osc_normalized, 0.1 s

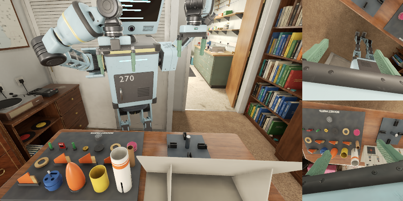R 419 -105 387, 0 0 -100, 0 100 0, 110. L 356 245 421, 0 0 -100, 0 -100 0, 110. Base. Camera 981 -117 521, -87 22 -45, 26 97 -2

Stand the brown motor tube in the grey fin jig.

[0.000, 0.000, 0.000, 0.000, 0.000, 0.000, -1.00, 0.000, 0.000, 0.000, 0.000, 0.000, 0.000, -1.00, 0.043, 0.105, -0.004]
